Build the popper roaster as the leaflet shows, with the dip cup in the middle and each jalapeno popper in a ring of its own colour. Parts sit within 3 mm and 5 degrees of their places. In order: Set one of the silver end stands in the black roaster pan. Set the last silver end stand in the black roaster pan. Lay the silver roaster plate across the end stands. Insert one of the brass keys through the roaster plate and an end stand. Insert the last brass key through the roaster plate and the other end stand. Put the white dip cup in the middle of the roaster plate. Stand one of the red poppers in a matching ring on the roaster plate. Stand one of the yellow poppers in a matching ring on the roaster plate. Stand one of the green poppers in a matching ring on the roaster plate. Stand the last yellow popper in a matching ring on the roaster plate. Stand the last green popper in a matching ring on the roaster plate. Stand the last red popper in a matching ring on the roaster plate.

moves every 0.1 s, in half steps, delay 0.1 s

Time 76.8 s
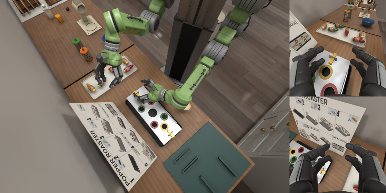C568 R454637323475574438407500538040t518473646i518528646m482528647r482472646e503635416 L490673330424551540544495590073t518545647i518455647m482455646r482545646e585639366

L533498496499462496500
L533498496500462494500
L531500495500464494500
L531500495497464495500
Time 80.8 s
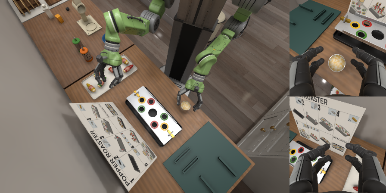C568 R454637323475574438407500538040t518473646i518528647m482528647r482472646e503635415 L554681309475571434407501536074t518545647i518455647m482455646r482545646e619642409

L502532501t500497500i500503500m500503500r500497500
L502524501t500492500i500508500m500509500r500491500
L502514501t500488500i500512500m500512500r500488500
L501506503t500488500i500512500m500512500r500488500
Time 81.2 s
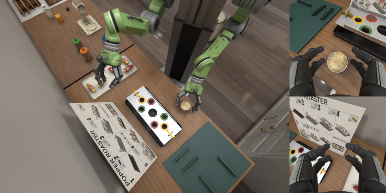C568 R454637323475574438407500538040t518473646i518528647m482528647r482472646e503635415 L554687309475570434407500535071t518543647i518456647m482456646r482544646e620644410

L499502502t500497500i500505500m500505500r500495500
Lt500495499i500509499m500509499r500491499
Lt500493498i500512497m500515497r500486497
L501500503t500491498i500513497m500516497r500484497
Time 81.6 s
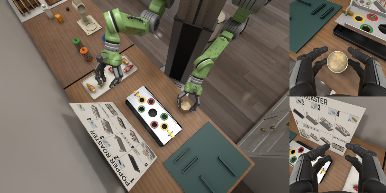C568 R454637323475574438407500538040t518473646i518528646m482528647r482472646e503635415 L554688309475570434407500535048t518532647i518468647m482465647r482534647e620644410

Li500508498r500485497
Lt500504501i500493502m500504500r500496500
Lm500505500r500495500
Lr500494500
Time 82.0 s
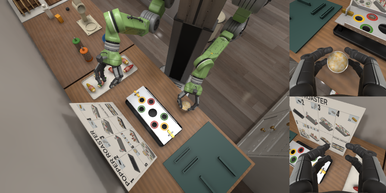C568 R454637323475574438407500538040t518473646i518528647m482528647r482472646e503635415 L554689309475570434407500536030t518525645i518478644m482466647r482534647e620644410

Lm500507500r500493500
L502496501r500492499
L500482500m500508499r500492499
Re500498500 L498462499m500509498r500491498e497510495
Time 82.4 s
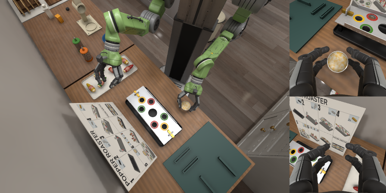C568 R454637323475574438407500538040t518473646i518528646m482528647r482472646e503635415 L554688309475571434407500536043t518530646i518471646m482466647r482534647e620644410

L488442498500502500500m500510498r500490498
L473432498500504500500m500510498r500489498
L454428492500508500500m500511498
L439434489500510500500r500488498
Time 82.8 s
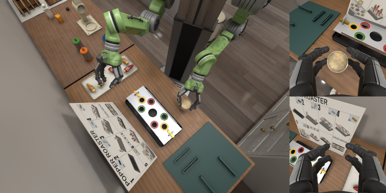C568 R454637323475574438407500538040t518473646i518528647m482528647r482472646e503635415 L551677309474570434407500537043t518530646i518470646m482466647r482534647e618644407

L421454483500512500500m500512497
L409478481500516500500m500513497r500487497
L406492480500516500500m500514497r500486497
L406496480500516500500
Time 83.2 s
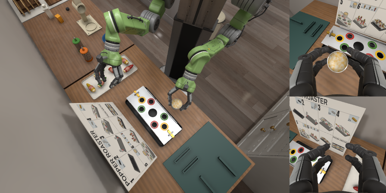C568 R454637323475574438407500538040t518473646i518528647m482528647r482472646e503635416 L537668305469571436410500544043t518530646i518470646m482466647r482534647e609644395

L407498483500516500500m500515497r500485497
L411502482499516502500
L427510485499514502500m500516496r500484497
L447520489499508502500r500483496
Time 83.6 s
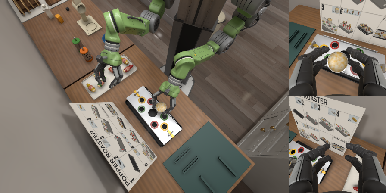C568 R454637323475574438407500538040t518473646i518528646m482528647r482472646e503635416 L513668300461571441417501555043t518530646i518470646m482466647r482534647e596644384

L468522496500504500500m500517496
L484516499m500517496r500482496
L496508501499502502500m500518496r500481496
Lm500519496
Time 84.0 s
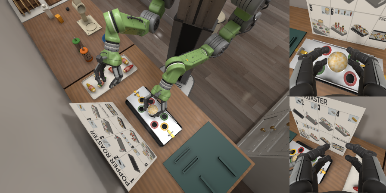C568 R454637323475574438407500538040t518473646i518528646m482528647r482472646e503635416 L505672299459571443419501558043t518530646i518470646m482467647r482534647e590645380

L502500501r500480496
Lm500520495
L502498501r500479495
Lm500521495
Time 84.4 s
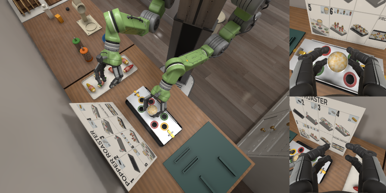C568 R454637323475574438407500538040t518473646i518528647m482528647r482472646e503635416 L504673299458571443419500559043t518530646i518470646m482467647r482533647e590645380

Lr500478495
Lm500522494
Lr500477494
Lm500523494
Lr500476494
Lm500524494
Lr500475493
L504504501m500525493
L504508501r500474493
L504510499m500526493
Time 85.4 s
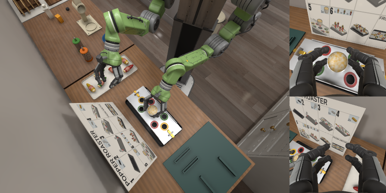C568 R454637323475574438407500538040t518473646i518528646m482528647r482472646e503635416 L505673298458571443419500559043t518530646i518470646m482467647r482533647e591645380

L504508499m500527493r500473492
L504508501
L504508501m500528492r500472492
L502508501
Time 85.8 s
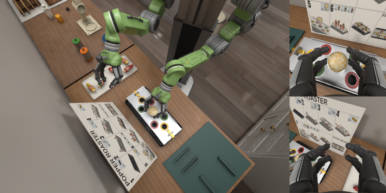C568 R454637323475574438407500538040t518473646i518528647m482528647r482472646e503635416 L505676298458571443419500559043t518530646i518470646m482467647r482533647e591646381

L501510503
L501510503m500529492r500471491
L501510503
L502508501m500530491r500470490
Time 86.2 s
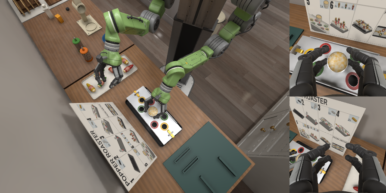C568 R454637323475574438407500538040t518473646i518528647m482528647r482472646e503635416 L505678298458571443419500559043t518530646i518470646m482467647r482533647e591647381

L502508501
Lm500531491r500469490
L501500503
Lm500532490r500469490
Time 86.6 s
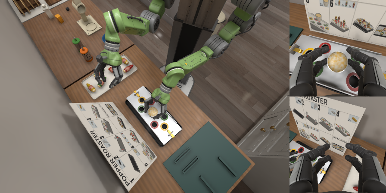C568 R454637323475574438407500538040t518473646i518528646m482528647r482472646e503635416 L505680298458570443419500559043t518530646i518470646m482467647r482533647e591647381

Lr500468490
Lm500533490
hold
Lt500507500i500493500m500527491r500474491
Lt500513500i500487500m500521494r500480494
Lt500514500i500485500m500516495r500485495
Lm500514496r500487496
Lm500511497r500489497
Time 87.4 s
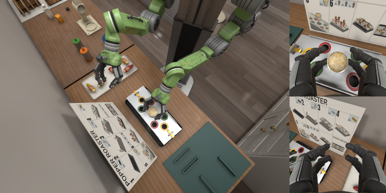C568 R454637323475574438407500538040t518473646i518528646m482528647r482472646e503635416 L505680298458571443419500559065t518541646i518460647m482467646r482533646e591647381

Li500498500m500509498r500491498
Lm500507498r500493499
Lm500505499r500495499
Lm500503499r500497500
Lm500501500r500499500
Lm500499500r500501500
Lm500497500r500503500
Lm500495500r500505501
Lm500493501r500507501
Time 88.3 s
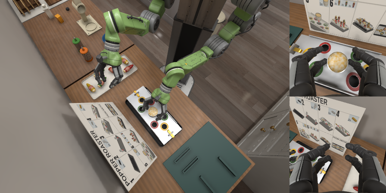C568 R454637323475574438407500538040t518473646i518528647m482528647r482472646e503635416 L505680298458571443419500559074t518545646i518455646m482464646r482536646e591647381

Lm500492501r500508501
Lr500506500
hold
hold
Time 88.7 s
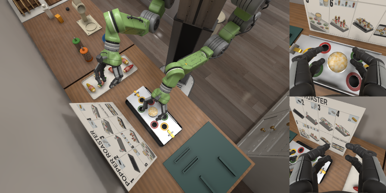C568 R454637323475574438407500538040t518473646i518528647m482528647r482472646e503635416 L505680298458571443419500559074t518545646i518455646m482455647r482545647e591647381

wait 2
R489490513e496502499 L501478504
R475482526500502500500e489506496 L496458511503502499500t500497500i500503500m500503500r500497500
R456478540498504499500e478512497 L477460539507506492500t500491500i500509500m500508500r500492500
R441480554497504501500e478506503 L457474568513512485500t500487500i500512500m500512500r500488500
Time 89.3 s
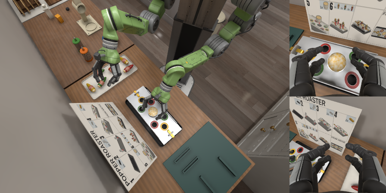C568 R452636325474574438408500538040t518473646i518528646m482528647r482472646e502635415 L505677299458571443419500559074t518545646i518455646m482455647r482545647e591646381

R431484564499504502500e475502513 L443486585516514482500t500488500i500512500m500512500r500488500
R428492567499504502500 L442494591519516481500t500499500i500502500m500502500r500498500
R431498570497504501500 L441498592519516479500t500496500i500507499m500507499r500493499
R436498574497504501500 L442496591519516481500t500498500i500502500m500503500r500498500
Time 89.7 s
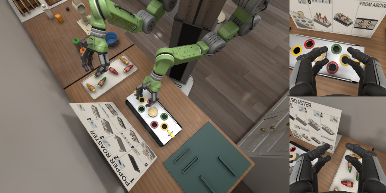C568 R436632338472573438409500541040t518473646i518528646m482528647r482472646e497637418 L494672316463582456426503567049t518532646i518467647m482467647r482533647e583640379

R441498578499504502500 L444498591519516481500t500496500i500505500m500505500r500495500
R447498580500506500500 L444498591519516481500t500497499i500505499m500505499r500495499
R452498583500506500500 L442496591519516481500t500498500i500501500m500501500r500498500
R456500587499504502500e483510522 L442498591519516481500t500497500i500504500m500504500r500496500
